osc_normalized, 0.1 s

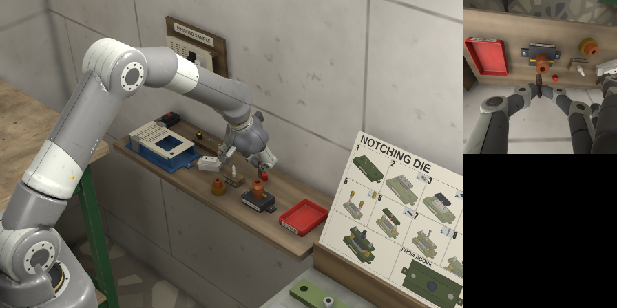R 740 201 143, 34 15 -93, -27 96 5, 3, tips 0 -15 175, 30 109 169, 0 11 178, -30 108 169. Base. Camera -141 -1206 1350, 40 71 -58, 84 -53 -6

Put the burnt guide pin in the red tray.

[0.068, -0.102, 0.003, -0.001, 0.003, -0.096, 1.00, 0.000, 0.000, 0.000, 0.000, -0.016, 0.010, 0.000, 0.000, 0.000, 0.000, -0.015, 0.009, 0.000, 0.000, 0.000]
